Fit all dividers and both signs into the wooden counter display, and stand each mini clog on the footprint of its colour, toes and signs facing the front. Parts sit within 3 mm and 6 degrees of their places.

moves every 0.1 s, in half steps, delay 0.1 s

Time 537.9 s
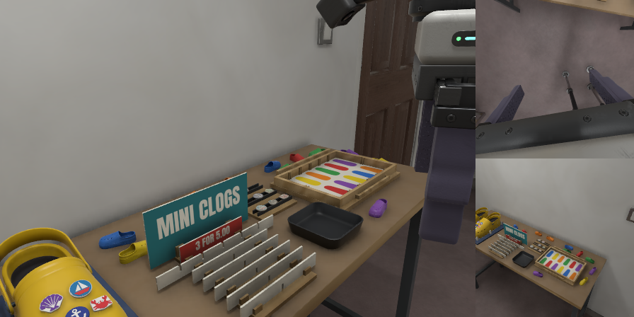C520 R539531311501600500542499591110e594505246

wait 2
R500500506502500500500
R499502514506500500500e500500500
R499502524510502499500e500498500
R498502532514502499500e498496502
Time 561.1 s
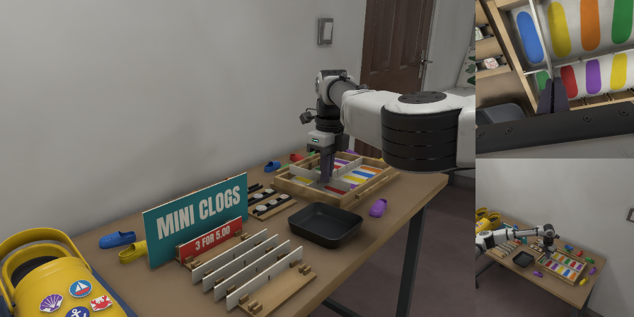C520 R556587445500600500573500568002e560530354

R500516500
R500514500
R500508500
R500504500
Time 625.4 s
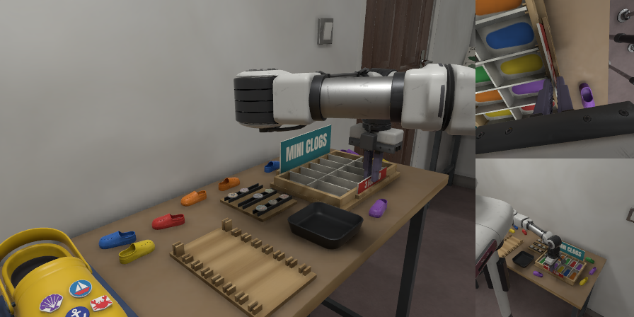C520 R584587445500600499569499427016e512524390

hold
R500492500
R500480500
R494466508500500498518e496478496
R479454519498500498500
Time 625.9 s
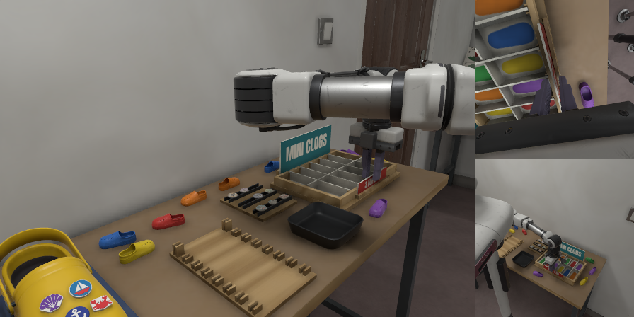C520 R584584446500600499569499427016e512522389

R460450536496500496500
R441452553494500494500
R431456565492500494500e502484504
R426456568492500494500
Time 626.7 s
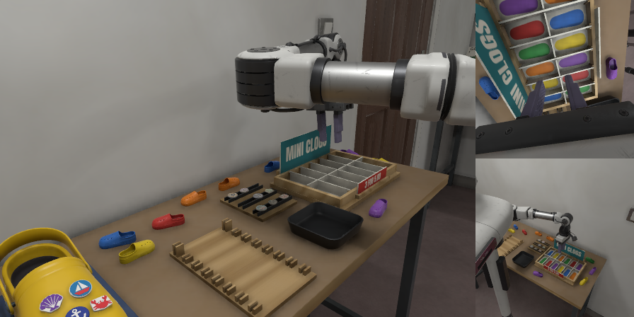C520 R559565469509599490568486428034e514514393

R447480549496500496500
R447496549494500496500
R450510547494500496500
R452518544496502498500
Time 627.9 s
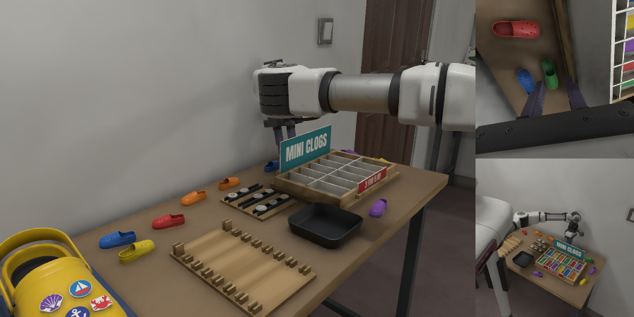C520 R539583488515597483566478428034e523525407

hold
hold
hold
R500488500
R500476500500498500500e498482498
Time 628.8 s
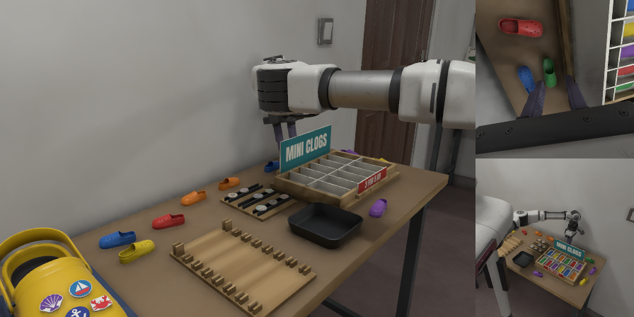C520 R539579488516598487577479439034e521522404

R496500500502422504500
R494502500502416504500
R494502500502416504500e480498469
R492502500500416506500
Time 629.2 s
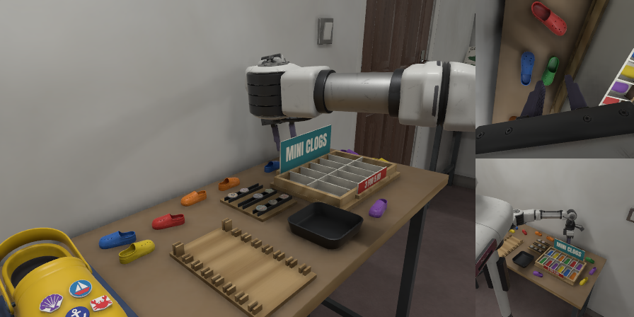C520 R538579488517599499598483491034e516522397

R490502501498416506500
R490502501498416504500e491494484
R488504501498414504500e493490488
R486502501498414506500e495490490
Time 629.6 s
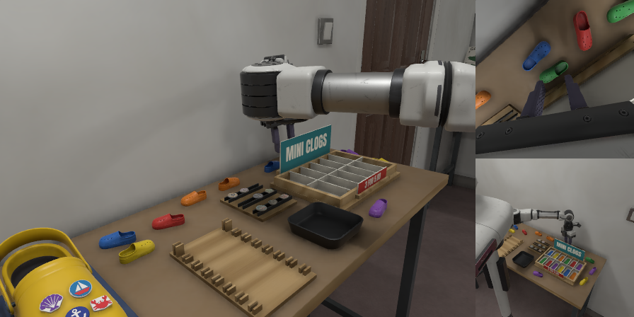C520 R536579488512599506586487549034e514520394

R488504501496416504500e498488498
R486502503496416504500
R486500503496416502500
R486500503496416502500
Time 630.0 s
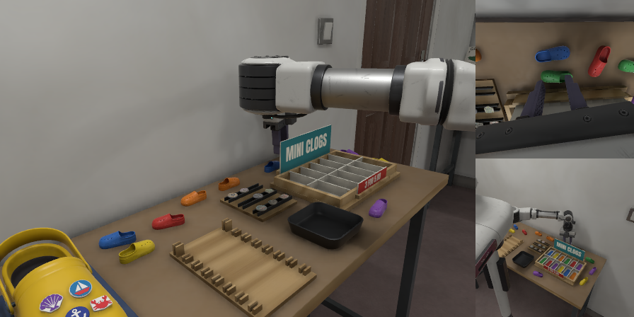C520 R533580488503600508542492590034e514519394

R484502503494416500500e505494512
R484504505494416500500e509488512
R484502505494416500500e509494514
R484502505494416498500e511500517
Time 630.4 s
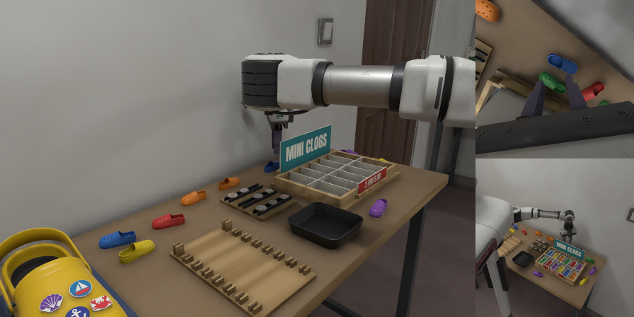C520 R529580489499600504482496598034e516518397

R484502507496420498500e509500514
R484504507496426498500e509502514
R486506507498440498500e507502512
R490510505498456498500
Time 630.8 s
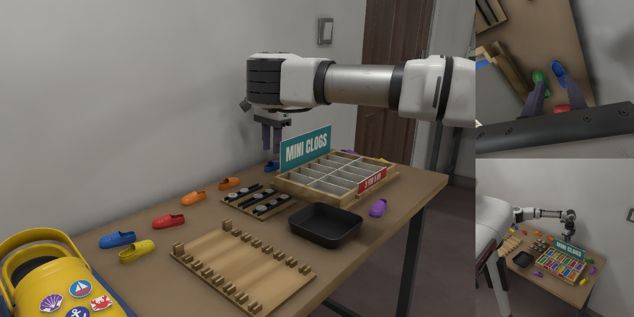C520 R526581490500600500432500574034e518518400

R494516502498476498500
R498518500
R500512500500498500500
hold
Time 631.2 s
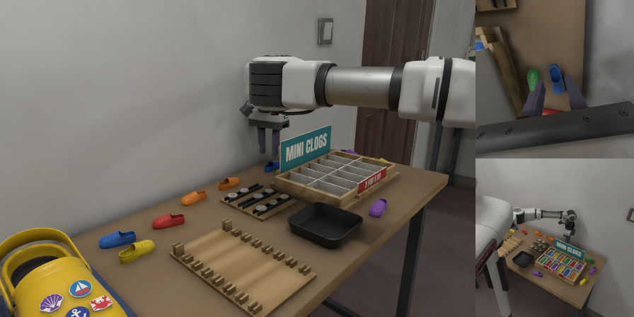C520 R525584491501600499422501563034e519520401

hold
R500510500
R500522500
R500534500502500502500
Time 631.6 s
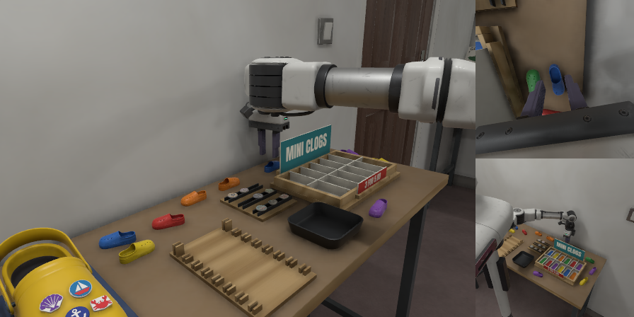C520 R525586491501600499422501562034e519521401

R500536500
R500532500
R500522500500500500466
R500512500
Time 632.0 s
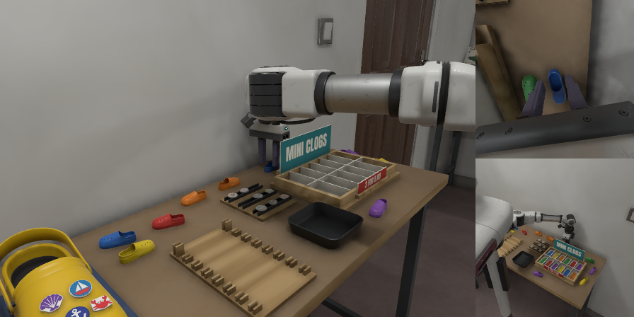C520 R525592491500600500422500562034e519524401

hold
hold
hold
hold
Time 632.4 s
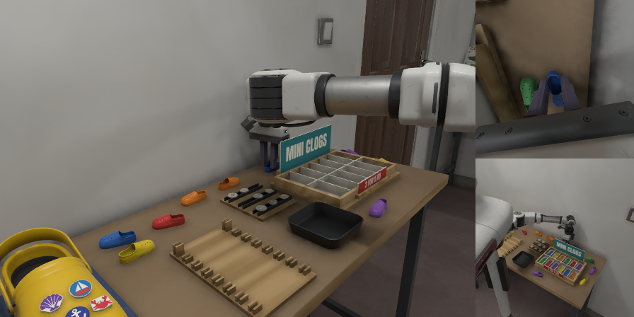C520 R525593491500600500422500562020e519525400

R502498500
R502486500
R500472500e498482498
R498452500e498470500
R500438500500502500500e496462500
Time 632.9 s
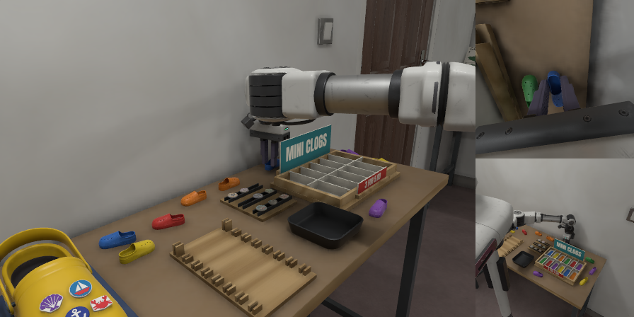C520 R525589491500600500422500562020e518521400

R508430498500506500500
R516428495500512500500
R537420490500528498500
R557420483498546500500e498458492
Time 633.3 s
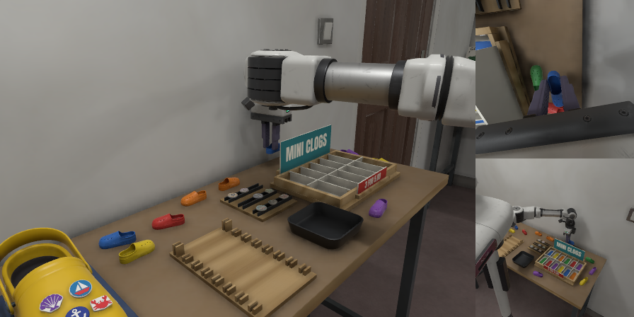C520 R527574490500600500426500567020e518514399

R575424478498560500500e500458494
R585434474498568500500e502466496
R596460473500576498500e502482500
R604484471500582500500e504494504
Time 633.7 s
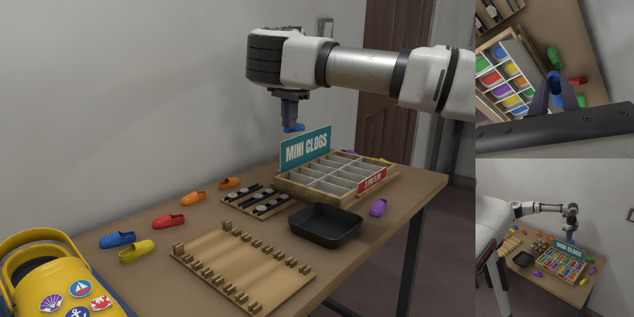C520 R543559485500600500463500593020e518507398

R606510469498584500500e505510510
R604526469498584500500e507518514
R600544471498580498500e511524521
R594558473498574498500e513528523
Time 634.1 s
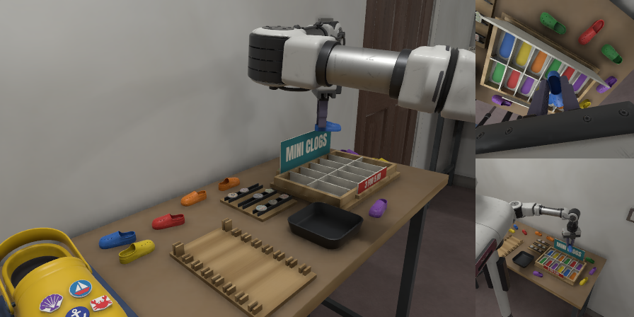C520 R565562479500600500523500597020e519510401

R585562474498568500500
R577560476500562500500
R561552483500548500500
R539544488500532498500
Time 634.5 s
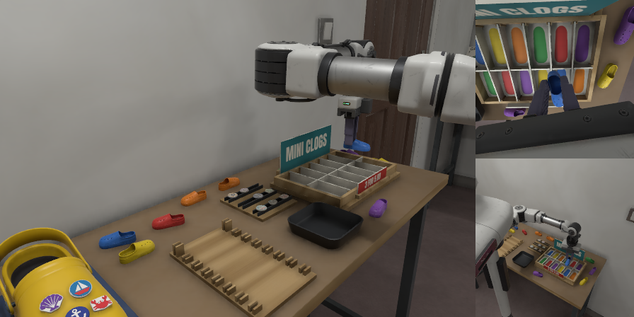C520 R583575473500600499565501576020e522516406

R518534495500516498500
R506528498
hold
R500504500
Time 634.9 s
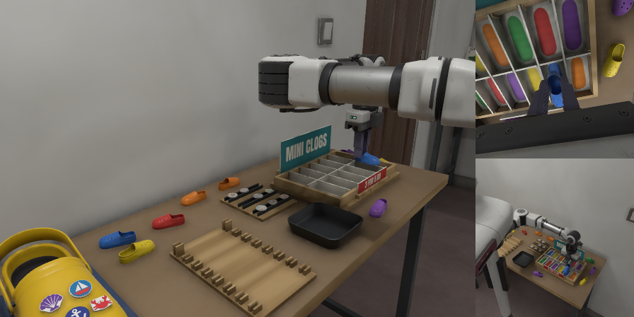C520 R586582472501600499573500568020e523520407

hold
hold
R498512500
R498522502500498502500
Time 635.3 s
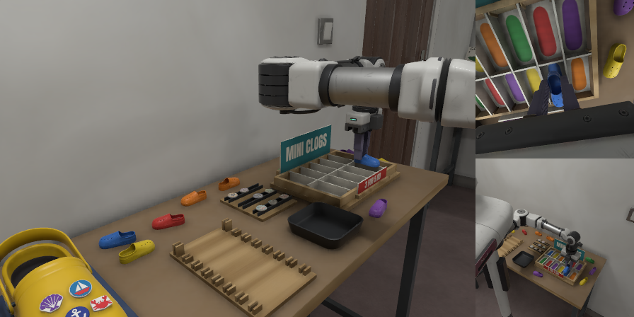C520 R586582472501600499573500568020e523520407

R500528502e502508502
R500526500e500504500
R500522498
R500518500500500500514
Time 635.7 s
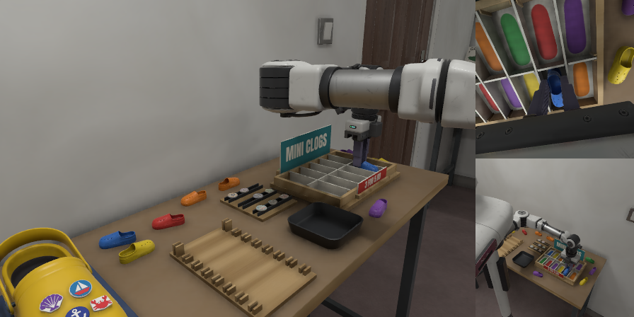C520 R586588472500600499572501569020e523522407

R500512500500500500508
R500506500
R500502500
hold
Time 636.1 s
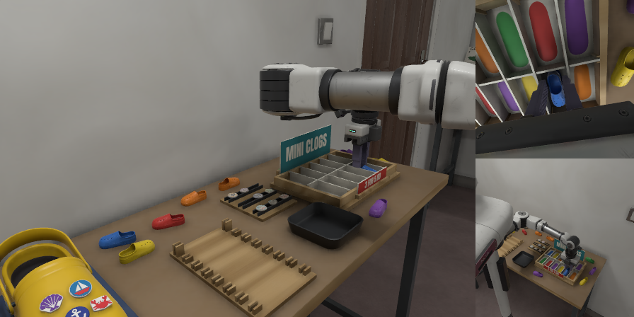C520 R586589472500600499572501569027e523523407

hold
hold
hold
R500502500500500500497
hold
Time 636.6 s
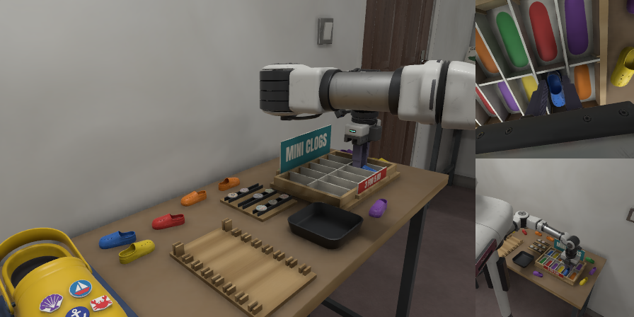C520 R586589472500600499572501569022e523523407

R500494500
R500480500
R498464502502502500500
R494450502502506500500
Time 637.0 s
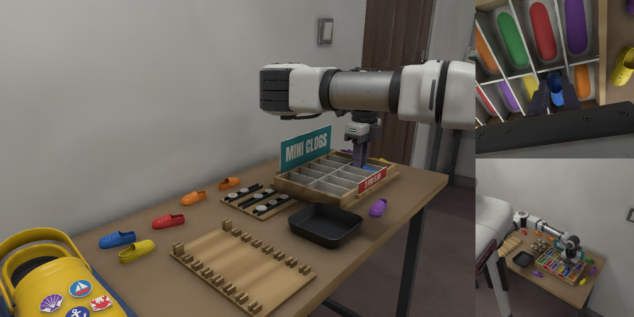C520 R586587473500600499572501569022e523522407

R478440507502520498512
R453436516502544494500
R433436525502564492500
R420436528505576490500e479478471
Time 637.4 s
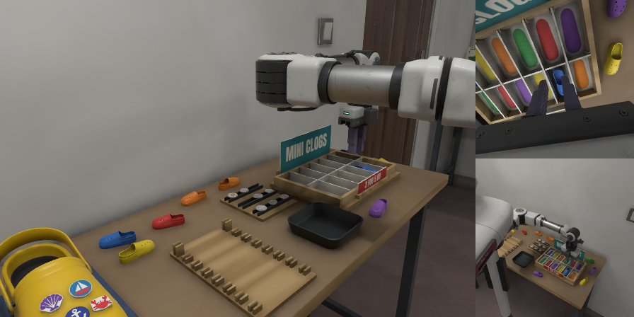C520 R579574475503600501586497551034e520517402

R418440528503580490500e485478477
R416448528503582490500e491488486
R417466526501582488500e498500498
R415484526499584488500e505504510
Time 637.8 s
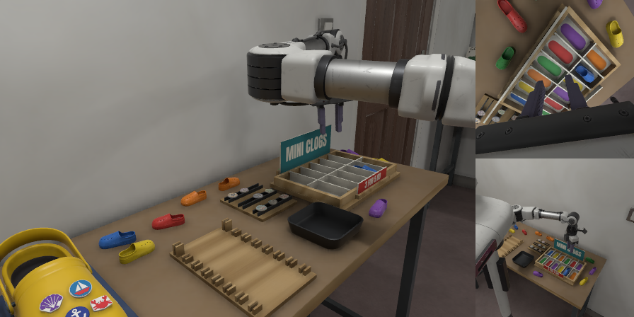C520 R562562481511599499599489496034e518515399

R421502524497578490500e513508519
R429510520496568494500e517504525
R443514515496554496500
R459516512498540496500
